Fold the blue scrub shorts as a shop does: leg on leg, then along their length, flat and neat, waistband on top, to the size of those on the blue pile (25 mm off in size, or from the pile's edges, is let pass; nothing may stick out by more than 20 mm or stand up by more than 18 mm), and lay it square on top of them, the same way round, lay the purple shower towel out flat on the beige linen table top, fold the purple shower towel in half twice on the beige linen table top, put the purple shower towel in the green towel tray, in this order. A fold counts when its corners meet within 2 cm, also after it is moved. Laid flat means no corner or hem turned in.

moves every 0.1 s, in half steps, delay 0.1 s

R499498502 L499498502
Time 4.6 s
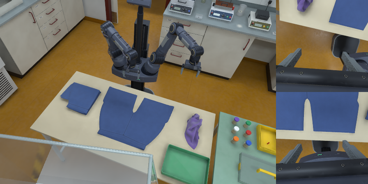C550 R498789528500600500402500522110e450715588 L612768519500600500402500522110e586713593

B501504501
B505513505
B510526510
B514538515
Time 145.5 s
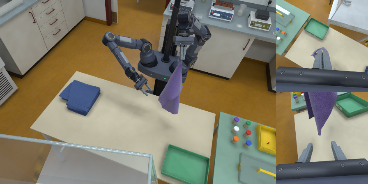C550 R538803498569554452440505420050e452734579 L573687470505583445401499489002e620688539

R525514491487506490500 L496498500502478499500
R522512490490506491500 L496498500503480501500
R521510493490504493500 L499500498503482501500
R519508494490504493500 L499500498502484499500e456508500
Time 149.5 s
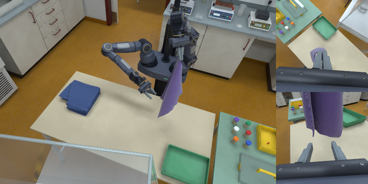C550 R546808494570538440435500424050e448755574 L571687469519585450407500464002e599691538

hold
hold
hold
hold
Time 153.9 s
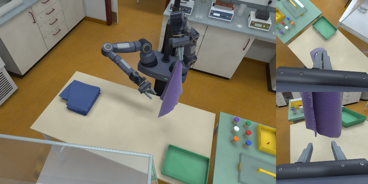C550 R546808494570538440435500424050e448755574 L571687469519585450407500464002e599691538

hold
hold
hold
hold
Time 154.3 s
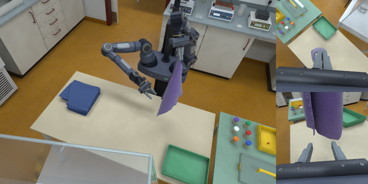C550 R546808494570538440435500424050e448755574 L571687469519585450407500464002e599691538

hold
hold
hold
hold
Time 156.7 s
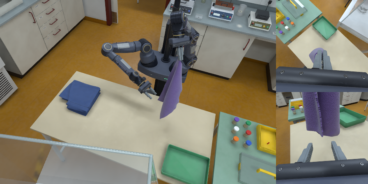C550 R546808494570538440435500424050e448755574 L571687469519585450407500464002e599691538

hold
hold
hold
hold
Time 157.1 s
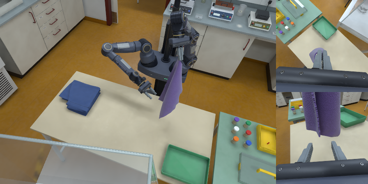C550 R546808494570538440435500424050e448755574 L571687469519585451407500464002e599691538

hold
hold
hold
hold
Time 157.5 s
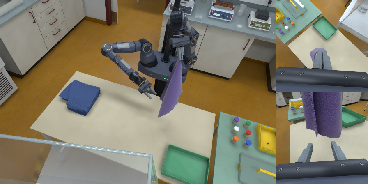C550 R546808494570538440435500424050e448755574 L571687469519585450407500464002e599691538

hold
hold
hold
hold
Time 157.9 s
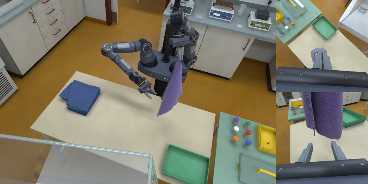C550 R546808494570538440435500424050e448755574 L571687469519585450407500464002e599691538

hold
hold
hold
hold
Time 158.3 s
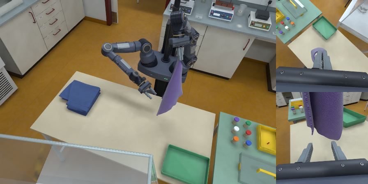C550 R546808494570538440435500424050e448755574 L571687469519585451407500464002e599691538

hold
hold
hold
hold
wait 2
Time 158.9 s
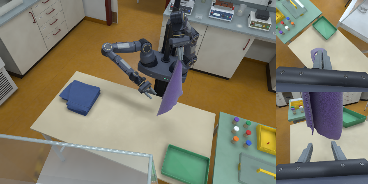C550 R546808494570538440435500424050e448755574 L571687469519585450407500464002e599691538

hold
hold
hold
hold
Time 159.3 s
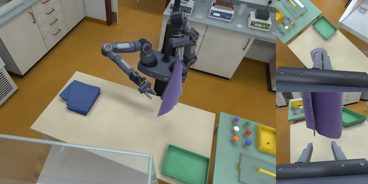C550 R546808494570538440435500424050e448755574 L571687469519585450407500464002e599691538

hold
hold
hold
hold
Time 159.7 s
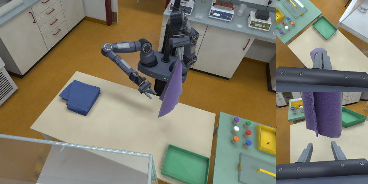C550 R546808494570538440435500424050e448755574 L571687469519585450407500464002e599691538

hold
hold
hold
hold
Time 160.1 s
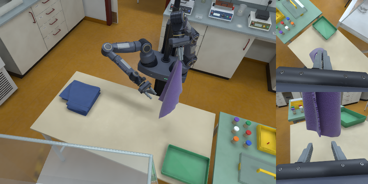C550 R546808494570538440435500424050e448755574 L571687469519585450407500464002e599691538

hold
hold
hold
hold
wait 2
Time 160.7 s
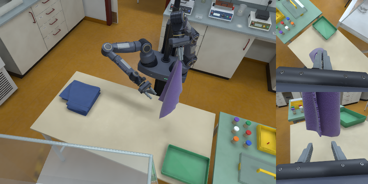C550 R546808494570538440435500424050e448755574 L571687469519585450407500464002e599691538

hold
hold
hold
hold
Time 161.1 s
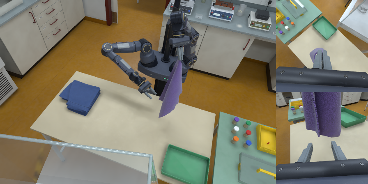C550 R546808494570538440435500424050e448755574 L571687469519585450407500464002e599691538

hold
hold
hold
hold
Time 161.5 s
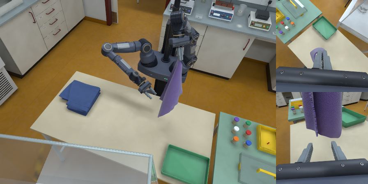C550 R546808494570538440435500424050e448755574 L571687469519585451407500464002e599691538

hold
hold
hold
hold
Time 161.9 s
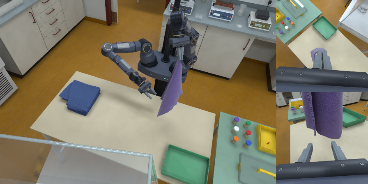C550 R546808494570538440435500424050e448755574 L571687469519585450407500464002e599691538

hold
hold
hold
R507498501500500500492
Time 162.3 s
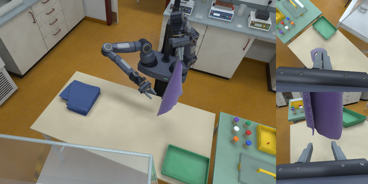C550 R546808494570538440435500424050e448755574 L571687469519585450407500464002e599691538

R513496499
R523494492
R530494489
R532494488
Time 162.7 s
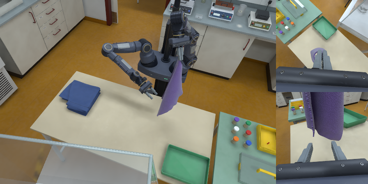C550 R548808493571538440435500424050e449754571 L571687469519585450407500464002e599691538

R529496487
R528500485
R529504483
R529506481
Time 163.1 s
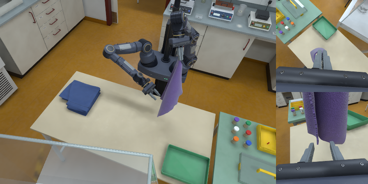C550 R555807490571538440435500424042e454753563 L571687469519585450407500464002e599691538

R525508482
R518506486
R510504493
R505502498
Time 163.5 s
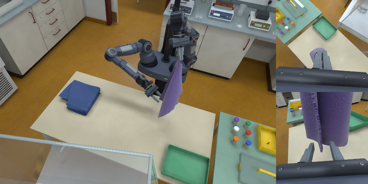C550 R560809486571538440435500424042e458754557 L571687469519585451407500464002e599691538

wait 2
R501498502
hold
R501498502500500500478
hold
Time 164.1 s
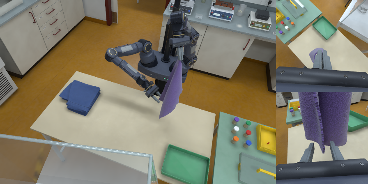C550 R560809485571538440435500424042e458754556 L571687469519585451407500464002e600691538

hold
hold
hold
hold
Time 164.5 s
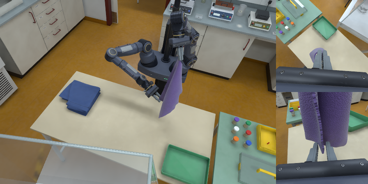C550 R560809485571538440435500424020e458754556 L571687469519585451407500464002e600691538

R501498502500500500480
hold
hold
hold
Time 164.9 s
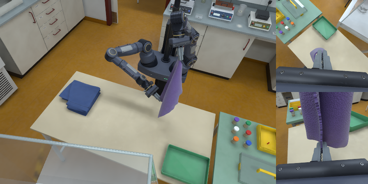C550 R560809485571538440435500424003e458754556 L571687469519585451407500464002e600691538

hold
hold
hold
hold
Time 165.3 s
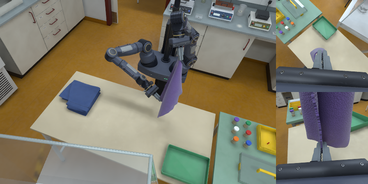C550 R560809485571538440435500424003e458754556 L571687469519585451407500464002e600691538

hold
hold
hold
hold
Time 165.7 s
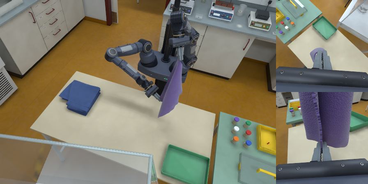C550 R560809485571538440435500424003e458754556 L571687469519585451407500464002e600691538

hold
hold
hold
hold
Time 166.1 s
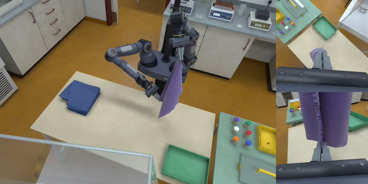C550 R560809485571538440435500424003e458754556 L571687469519585451407500464002e600691538

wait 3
L503500501498500501500
R496498502501498502500 L504500500497498503500
R490496502 L504498500498498505500
R485494500502500504500 L505498496496498506500
R478492501501500506500 L506500493497496508500
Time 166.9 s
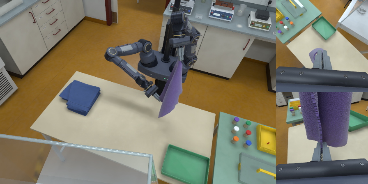C550 R559809485571538441436500423003e457753557 L571687468518585450407497463002e601690539

R474490501501498508500 L509500492498496510500
R468488501504498509500 L508500488496496511500
R462486499505498511500 L510502487497494512500
R458484499503498512500 L511502484498494516500
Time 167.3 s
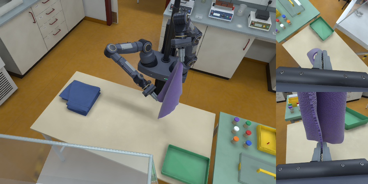C550 R553807485569543442436498423003e457745561 L572687466513584448409490461002e605689539

R452480499504498514500 L512504482501494517500
R447478499505498515500 L511506480501494517500
R442476497505498515500 L510508478502492519500
R437472497505498517500 L512510477503492521500
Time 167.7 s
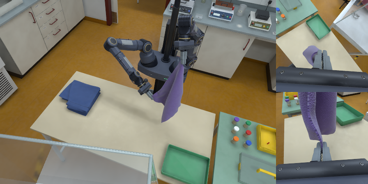C550 R542803485565552444437495422003e457734567 L574688461506586449412480456002e608689537

R437470497505498517500 L509512476504494520500
R437470497505498517500 L510514478506494519500
R439470496505498517500 L507516477506492519500
R438468494506498519500 L507520477507492521500
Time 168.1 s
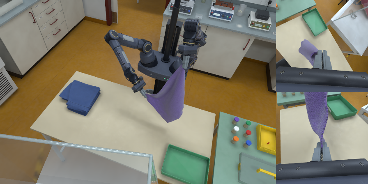C550 R528797484558562448440490421003e460724575 L576691455495588452419469451002e611691534

R440468494506496519500 L507522477509494520500
R441470495505496517500 L508522479509494520500
R441472495505498517500 L506522480510494517500
R443472495505498517500 L505524481510494517500
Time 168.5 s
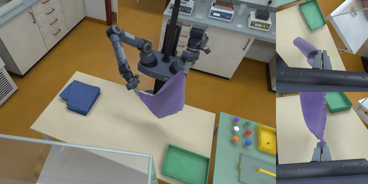C550 R514790482550572452443486419003e463716579 L577696450484589458427461444002e615692529

R443472495504498518500 L504526479510494517500
R443474495504498518500 L504528479513492519500
R447472493506498519500 L503530481513492519500
R446472491506498519500 L500536480513494519500
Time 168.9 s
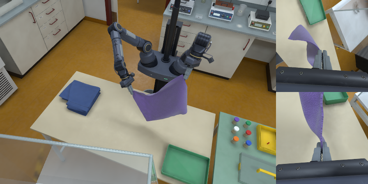C550 R501784481541580456446482418003e466712580 L577702445475590464435457437002e617695524

R446470491505498517500 L500538480514494518500
R447472493505496517500 L499540483514492518500
R448472492506496519500 L497540484514492516500
R450472491506498519500 L495542485514494516500
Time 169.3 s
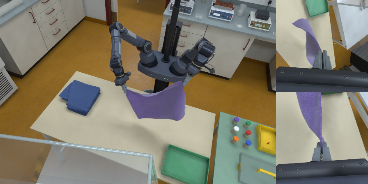C550 R489778479530587461451479416003e469710579 L577711440464589473445456429002e620698520

R452472491505498517500 L495544483516492517500
R454472490505498517500 L493546484516492517500
R454472490504498520500 L491548484516492517500
R458474488504498520500 L492550486515492515500
